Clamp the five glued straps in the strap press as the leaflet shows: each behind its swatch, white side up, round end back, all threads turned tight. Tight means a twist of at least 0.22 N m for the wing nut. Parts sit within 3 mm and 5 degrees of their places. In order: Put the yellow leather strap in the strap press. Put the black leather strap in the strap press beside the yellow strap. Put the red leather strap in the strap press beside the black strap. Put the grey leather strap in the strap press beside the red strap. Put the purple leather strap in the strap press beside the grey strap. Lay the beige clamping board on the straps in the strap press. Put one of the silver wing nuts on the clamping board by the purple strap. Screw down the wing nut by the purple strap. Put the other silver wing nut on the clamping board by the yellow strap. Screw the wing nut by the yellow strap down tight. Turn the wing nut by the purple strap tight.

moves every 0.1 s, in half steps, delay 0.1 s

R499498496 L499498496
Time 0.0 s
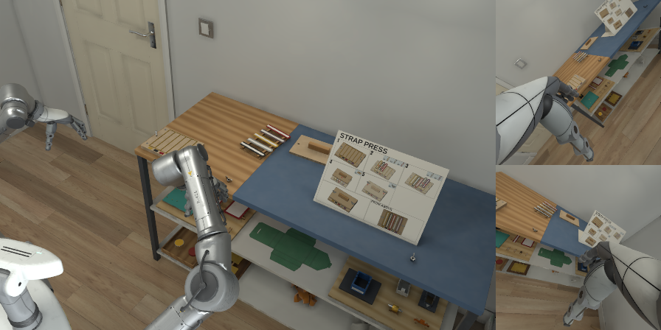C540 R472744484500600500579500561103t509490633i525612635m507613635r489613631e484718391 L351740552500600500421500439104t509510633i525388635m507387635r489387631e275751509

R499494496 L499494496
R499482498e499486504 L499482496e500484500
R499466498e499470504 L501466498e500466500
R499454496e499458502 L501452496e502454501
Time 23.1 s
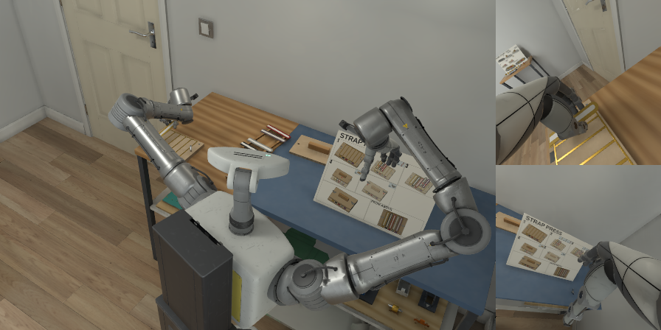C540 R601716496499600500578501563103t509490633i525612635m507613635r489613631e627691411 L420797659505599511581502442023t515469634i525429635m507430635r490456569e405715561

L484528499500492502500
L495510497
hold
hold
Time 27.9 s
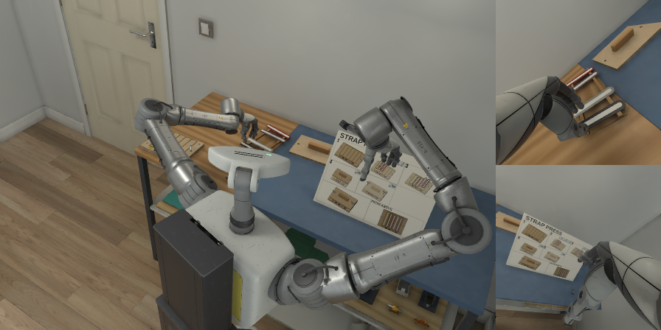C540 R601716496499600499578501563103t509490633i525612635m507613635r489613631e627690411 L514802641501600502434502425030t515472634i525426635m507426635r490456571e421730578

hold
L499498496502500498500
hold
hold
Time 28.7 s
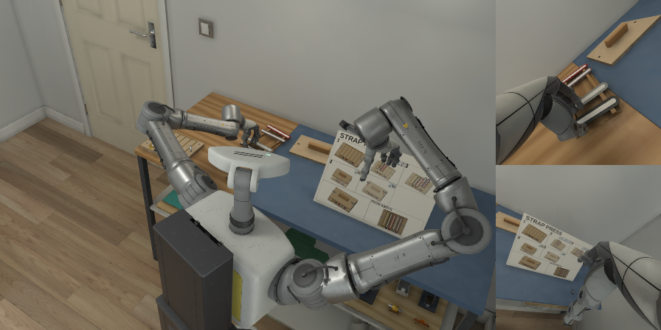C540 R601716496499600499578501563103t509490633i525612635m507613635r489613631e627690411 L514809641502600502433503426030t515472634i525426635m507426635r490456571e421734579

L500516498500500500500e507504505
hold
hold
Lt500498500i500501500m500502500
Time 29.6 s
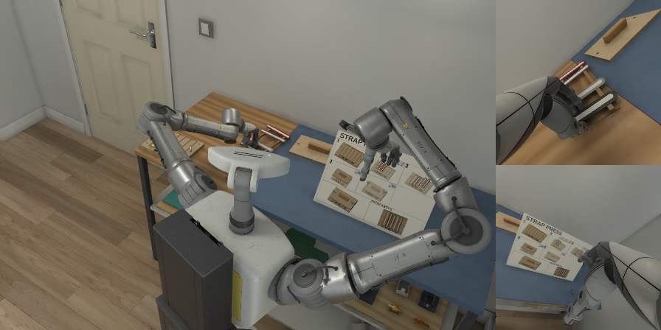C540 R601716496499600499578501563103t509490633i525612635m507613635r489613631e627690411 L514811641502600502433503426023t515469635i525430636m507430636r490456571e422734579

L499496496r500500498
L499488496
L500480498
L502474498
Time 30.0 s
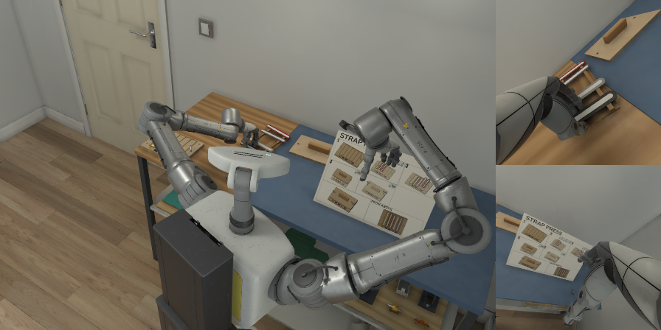C540 R601716496499600499578501563103t509490633i525612635m507613635r489613631e627690411 L514810641502600502433503426024t515469634i526428636m507430635r490456569e422733579

L501474496
L499482496
hold
hold
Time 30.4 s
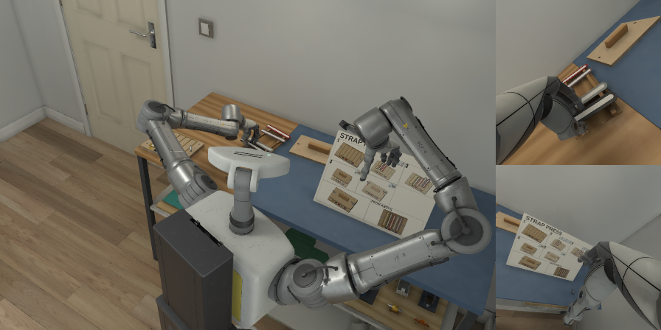C540 R601716496499600499578501563103t509490633i525612635m507613635r489613631e627690411 L514806641502600502433503426024t515469634i526428636m507430635r490457569e421732578

hold
L491470498500496500500
L475442499500488502500
L443432500503470503500
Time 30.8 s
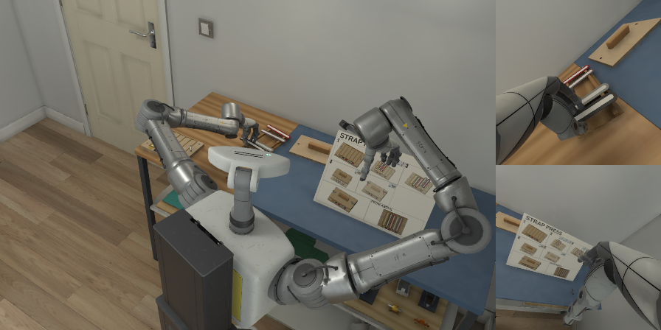C540 R601716497499600499578501563103t509490633i525612635m507613635r489613631e627690411 L512801641501600502436503423024t515469634i526428636m507430635r490457569e419729577

L412440500503454503500
L390456503503442503500
L380474505501438506500
L381488507501438506500
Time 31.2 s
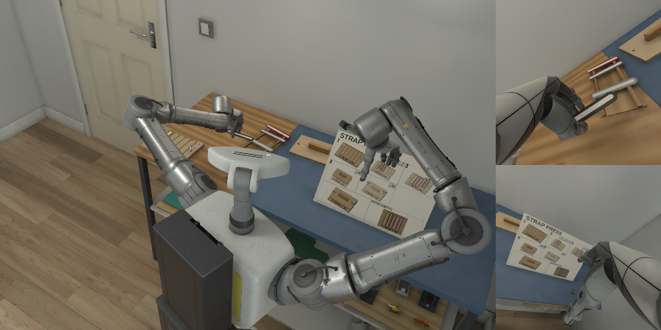C540 R601716496499600500578501563103t509490633i525612635m507613635r489613631e627690411 L491791642498600504469503405024t515469634i526428636m507430635r490457569e410720568

L381494507499436506500
L378498505500436508500
L378498505500436508500
L378500505500436508500
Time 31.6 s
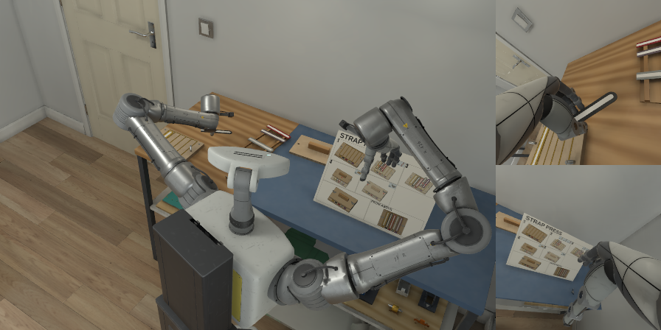C540 R601716496499600499578501563103t509490633i525612635m507613635r489613631e627690411 L465791644493600501515503401024t515469634i526428636m507430635r490457569e406715562

L378500505498436509500
L377502506497436507500
L377506506497436507500
L377516508495436507500
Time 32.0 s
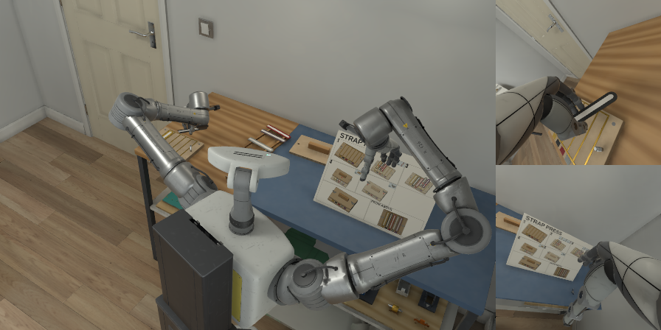C540 R601716496499600500578501563103t509490633i525612635m507613635r489613631e628690411 L440792645490599495557502418024t515469634i526428636m507430635r490457569e405713560

L383530506495438507500
L405548504497450505500
L435560502497466505500
L463556500499480504500
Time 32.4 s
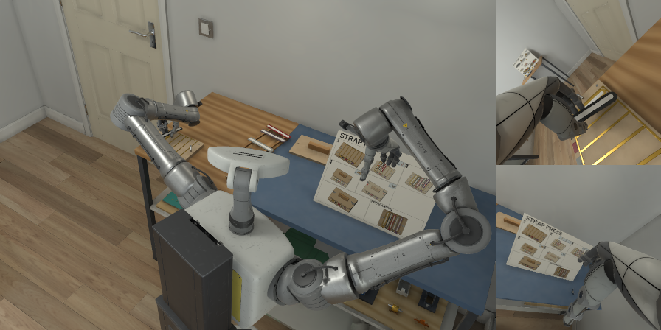C540 R601716496499600500578501563103t509490633i525612635m507613635r489613631e628690411 L420801646490599488582502443024t515469634i526428636m507430635r490457569e406717563

L487544499
L497522497
hold
L500498498
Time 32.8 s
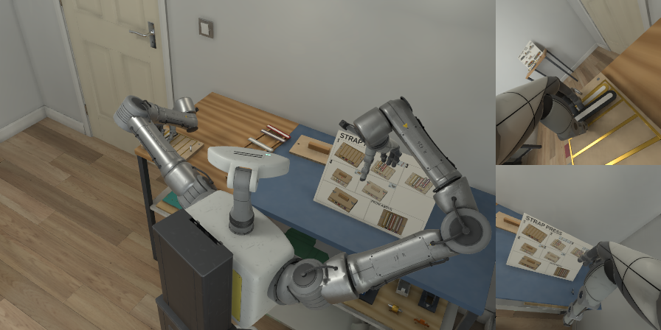C540 R601716496499600499578501563103t509490633i525612635m507613635r489613631e628690411 L418807646489599488584503446024t515469634i526428636m507430635r490457569e407719565

L500498498
hold
L501498496500504500500
L503498493500506500500t500499500r500500499
Lm500501500r500500499
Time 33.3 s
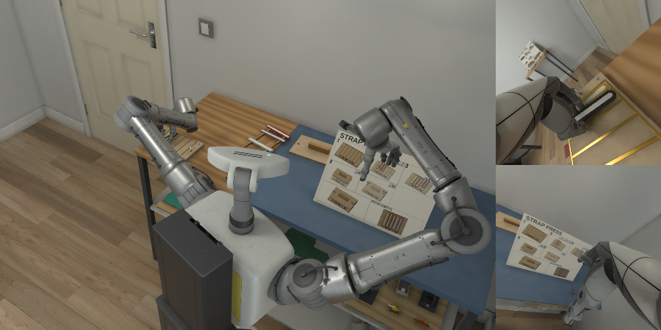C540 R601716496499600499578501563103t509490633i525612635m507613635r489613631e628690411 L418807646489599488583503445024t515469634i526428636m507430635r490457569e407719565

Lt500501500m500499500r500500501
Li500499500r500500501
Lt500501500i500498500m500499500
Lt500501500m500498500
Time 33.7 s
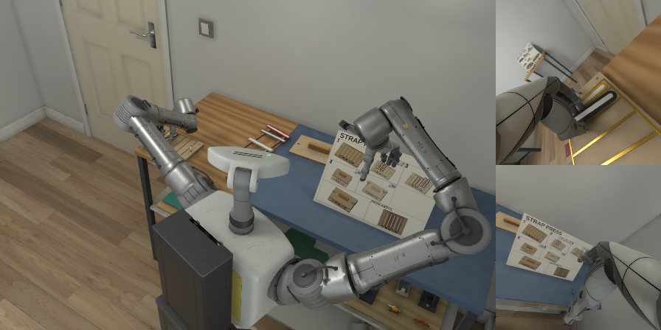C540 R601716496499600499578501563103t509490633i525612635m507613635r489613631e628690411 L419807646489599488583503444025t515470634i525428636m507429635r490457569e407719565

Lt500501500i500498500
Lt500501500
Lt500501500r500500501
Lt500501500
Lt500501500r500500501
L500494498t500501500r500500501
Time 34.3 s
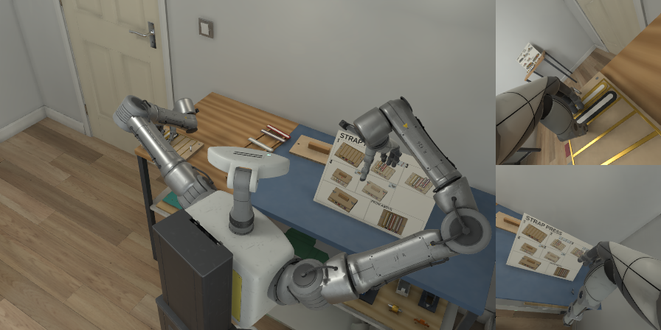C540 R601716496499600499578501563103t509490633i525612635m507613635r489613631e628690411 L419807646489599488583503444029t515471634i526426636m507427635r490457570e407719565

L500474498
L504452499502502500500
L525438503502510500500
L549436508502520498500
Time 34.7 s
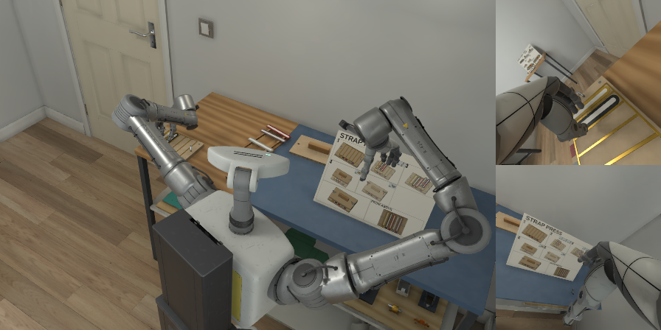C540 R601716496499600499578501563103t509490633i525612635m507613635r489613631e628690411 L421799646489599490581503441029t515472634i526426636m507427635r490457571e406716563

L583450517502534498500
L611464523502546498500
L624480527502550498500
L628488526503552495500
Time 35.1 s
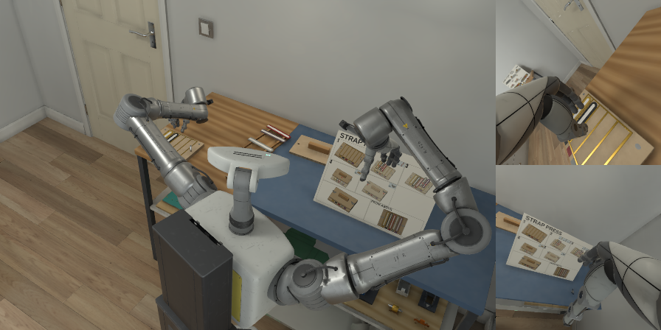C540 R601716496499600499578501563103t509490633i525612635m507613635r489613631e628690411 L441792652488599494560503420029t515472634i526426636m507427635r490457571e408718566

L628494526503554495500
L628496526503554495500
L629498528503552493500e538528537
L629500528503552493500
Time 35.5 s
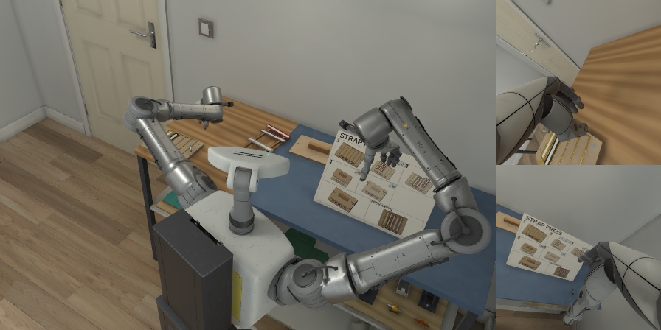C540 R601716496499600499578501563103t509490633i525612635m507613635r489613631e627690411 L468791658489599499526502403029t515472634i525426636m507427635r490457571e415725573

L631496528501554494500
L628500526501554494500
L627498528501554494500
L625498529501552494500
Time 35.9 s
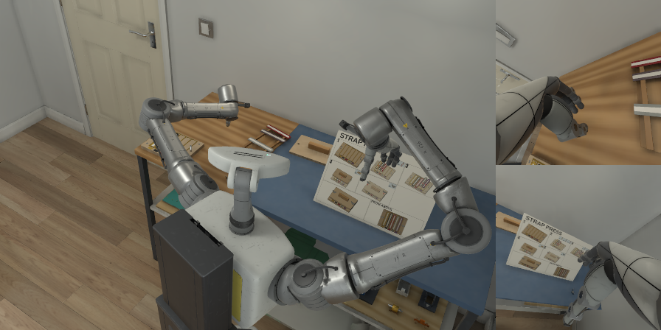C540 R601716496499600500578501563103t509490633i525612635m507613635r489613631e627690411 L496791664493600502487501401029t515472634i525426636m507427635r490457571e426732581

L627498528500552492500
L627502528501552494500
L629504530501554494500e599530534
L627510528499552494500e613534531
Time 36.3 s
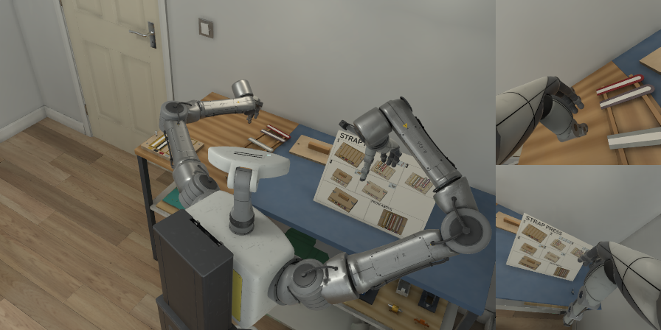C540 R601716496499600500578501563103t509490633i525612635m507613635r489613631e627690411 L523792671497600503451501413029t515472634i525426636m507427635r490457571e444739589

L620522528499550494500e622542525
L607538524499544494500e624544517
L575548517501530496500
L543550509502518498500
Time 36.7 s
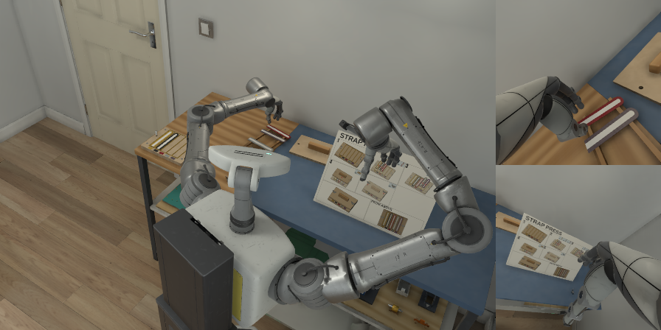C540 R601716496499600499578501563103t509490633i525612635m507613635r489613631e627690411 L545799676501600501426501432029t515472634i525426636m507427635r490457571e467746592

L515532503
hold
hold
hold
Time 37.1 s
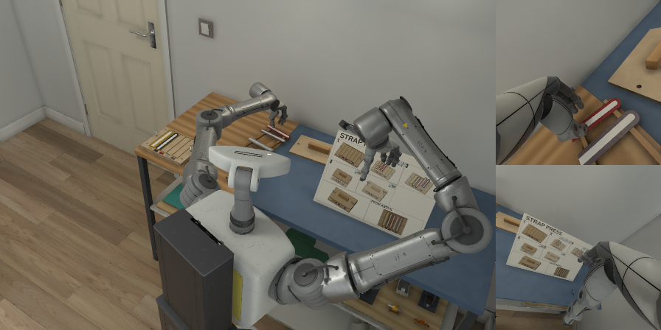C540 R601716496499600499578501563103t509490633i525612635m507613635r489613631e627690411 L547804677502600501424502435029t515472634i525426636m507427635r490457571e470749592

L498514492502492500500
L496528491500484500500
L494534491500486500500
L497526495
